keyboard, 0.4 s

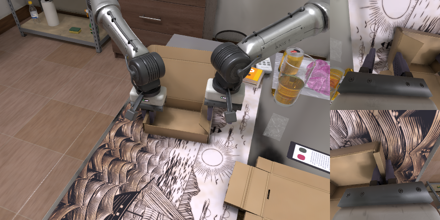R -49 588 579, 0 100 -1, -97 0 23, 8. L 152 535 530, 0 100 0, -97 0 23, 46. Base. Camera 605, 0 70 72, 100 0 0

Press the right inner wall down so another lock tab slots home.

R> x2 L> a13 f17 w3
